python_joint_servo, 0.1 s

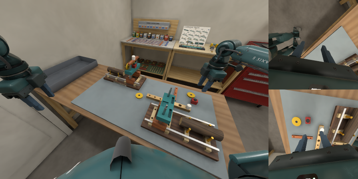R joints 104 70 -102 89 -84 92 -59, 459 -433 179, -1 1 -100, -98 21 2, 44. L joints 103 72 -86 117 -79 102 -44, 377 319 240, 0 0 -100, 100 -1 0, 58. Torso joints 437. Base. Camera 112 -8 511, 73 -7 -67, -10 -100 0
right.servo_j([1.816, 1.221, -1.780, 1.561, -1.474, 1.604, -1.028])
right.gripper.move(0.044)
left.servo_j([1.800, 1.255, -1.506, 2.039, -1.373, 1.789, -0.774])
left.gripper.move(0.058)
torso.move(0.437)
base.move(0.000, 0.000, 0.000)

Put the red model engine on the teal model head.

right.servo_j([1.719, 1.209, -1.802, 1.453, -1.498, 1.487, -0.932])
